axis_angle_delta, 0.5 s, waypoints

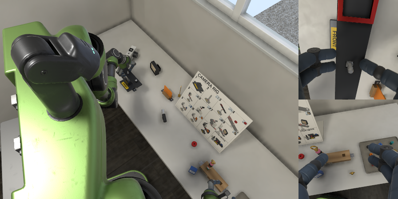R 473 -220 1089, 75 14 -64, 18 -98 0, 69, tips 0 -44 146, 12 42 147, -12 42 147. L 311 683 923, 7 0 -100, 96 28 6, 35, tips 0 26 126, 12 -26 131, -12 -26 131. Base. Camera 106 -264 2124, 19 49 -85, 93 -36 0

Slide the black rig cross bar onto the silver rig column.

right position: 0.0 0.1 0.0; gripper: 7.0; thumb: 0.0 0.0 -0.1; index: 0.0 0.0 0.0; middle: 0.0 0.0 0.0
left position: 0.0 0.0 -0.2; rotation: -1.00 0.07 -0.07 0.1; gripper: 5.8; thumb: 0.0 1.5 1.3; index: 0.0 -0.9 0.4; middle: 0.0 -0.9 0.4
base: 0.0 -0.1 0.0
